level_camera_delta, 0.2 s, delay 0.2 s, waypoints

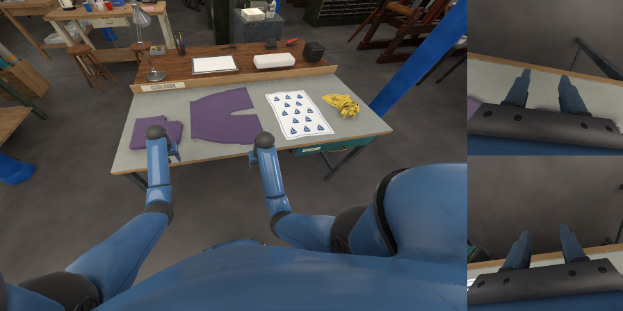R 117 693 421, -2 100 10, -98 0 -20, 48. L -319 691 457, -2 100 10, -98 0 -20, 48. Base. Head -11 55. Camera 1586, 0 82 57, 100 0 0

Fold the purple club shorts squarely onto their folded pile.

R500499501499500500497 L499500501500500500497 B500500500
